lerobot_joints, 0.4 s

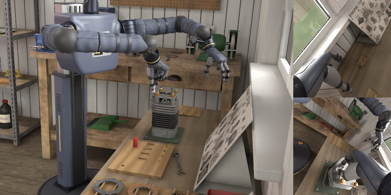R joints 97 32 -97 100 121 -57 -46, 456 -7 200, 0 0 -100, -25 97 0, 0, tips 16 38 124, 16 58 125, 7 45 63, -10 43 56, -22 42 51. L joints 105 70 -104 109 70 -59 43, 555 331 208, -1 0 -100, -100 4 1, 94, tips 15 8 124, 24 -101 125, 6 -101 125, -10 -41 66, -21 -39 60. Torso joints 638. Base. Camera 1395 -1182 608, -61 74 -29, 76 65 4
{"right_j1.pos": 96.9, "right_j2.pos": 32.0, "right_j3.pos": -97.1, "right_j4.pos": 99.9, "right_j5.pos": 120.7, "right_j6.pos": -57.0, "right_j7.pos": -45.6, "right_grip.pos": 0, "right_thumb_x.pos": 16.0, "right_thumb_y.pos": 37.6, "right_thumb_z.pos": 124.0, "right_index_x.pos": 16.3, "right_index_y.pos": 58.0, "right_index_z.pos": 125.0, "right_middle_x.pos": 6.9, "right_middle_y.pos": 45.1, "right_middle_z.pos": 63.1, "right_ring_x.pos": -10.5, "right_ring_y.pos": 42.5, "right_ring_z.pos": 56.1, "right_little_x.pos": -22.0, "right_little_y.pos": 42.1, "right_little_z.pos": 50.7, "left_j1.pos": 104.6, "left_j2.pos": 70.1, "left_j3.pos": -104.1, "left_j4.pos": 109.4, "left_j5.pos": 70.5, "left_j6.pos": -59.3, "left_j7.pos": 43.4, "left_grip.pos": 98, "left_thumb_x.pos": 15.2, "left_thumb_y.pos": 7.6, "left_thumb_z.pos": 124.4, "left_index_x.pos": 24.2, "left_index_y.pos": -101.1, "left_index_z.pos": 125.2, "left_middle_x.pos": 6.4, "left_middle_y.pos": -101.5, "left_middle_z.pos": 125.3, "left_ring_x.pos": -10.2, "left_ring_y.pos": -40.6, "left_ring_z.pos": 66.4, "left_little_x.pos": -21.3, "left_little_y.pos": -39.4, "left_little_z.pos": 59.6, "t1.pos": 638.1, "forward.pos": 0.0, "left.pos": 0.0, "turn_left.pos": 0.0}

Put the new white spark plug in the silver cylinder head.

{"right_j1.pos": 96.1, "right_j2.pos": 32.0, "right_j3.pos": -97.4, "right_j4.pos": 99.9, "right_j5.pos": 120.1, "right_j6.pos": -56.5, "right_j7.pos": -45.7, "right_grip.pos": 1, "right_thumb_x.pos": 18.0, "right_thumb_y.pos": 47.7, "right_thumb_z.pos": 120.8, "right_index_x.pos": 17.7, "right_index_y.pos": 48.4, "right_index_z.pos": 121.7, "right_middle_x.pos": 6.8, "right_middle_y.pos": 44.6, "right_middle_z.pos": 63.3, "right_ring_x.pos": -10.7, "right_ring_y.pos": 42.8, "right_ring_z.pos": 56.1, "right_little_x.pos": -21.6, "right_little_y.pos": 42.1, "right_little_z.pos": 50.6, "left_j1.pos": 104.6, "left_j2.pos": 70.1, "left_j3.pos": -104.1, "left_j4.pos": 109.4, "left_j5.pos": 70.5, "left_j6.pos": -59.3, "left_j7.pos": 43.4, "left_grip.pos": 98, "left_thumb_x.pos": 15.3, "left_thumb_y.pos": 7.1, "left_thumb_z.pos": 124.4, "left_index_x.pos": 24.1, "left_index_y.pos": -100.8, "left_index_z.pos": 125.2, "left_middle_x.pos": 6.4, "left_middle_y.pos": -100.8, "left_middle_z.pos": 125.3, "left_ring_x.pos": -10.2, "left_ring_y.pos": -40.6, "left_ring_z.pos": 66.4, "left_little_x.pos": -20.8, "left_little_y.pos": -39.1, "left_little_z.pos": 59.3, "t1.pos": 638.1, "forward.pos": 0.0, "left.pos": 0.0, "turn_left.pos": 0.0}
